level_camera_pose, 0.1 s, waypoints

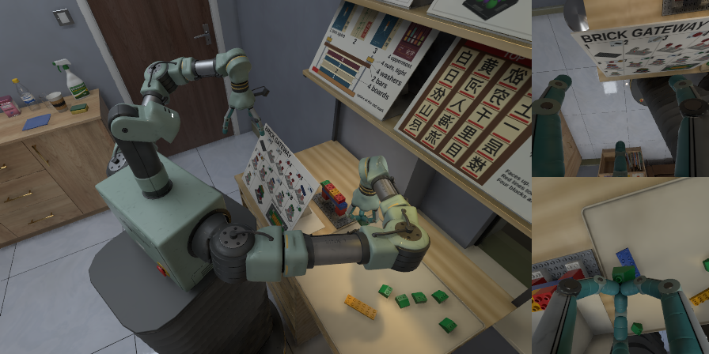R 273 837 619, -1 100 0, -32 0 -95, 4, tips 0 -10 132, 8 5 132, -9 6 133. L -124 607 911, 0 100 0, 76 0 -65, 142, tips 0 82 147, 71 -41 147, -71 -41 147. Base. Camera 944, -5 70 71, 100 8 0
R568709405499600500468500405004t500500500i500500500m500500500 L469652478500600500576500435142t500500500i500500500m500500500 B500500500

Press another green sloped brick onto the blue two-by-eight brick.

R557703423500600500480500402000t500503498i497498498m504497497
